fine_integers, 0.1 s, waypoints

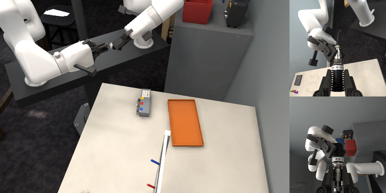R 382 -65 277, -3 100 6, -9 6 -99, 17. L 407 7 291, -12 -84 -54, -58 49 -64, 24. Camera 1081 -305 856, -53 35 -77, 51 86 4
38183,-6534,27699,-15070,456,991,1702,40747,673,29107,6825,-23560,12311,2371

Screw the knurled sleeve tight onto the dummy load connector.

37920,-6317,26685,-10406,4103,4474,0,40696,739,29151,6805,-23463,12276,24
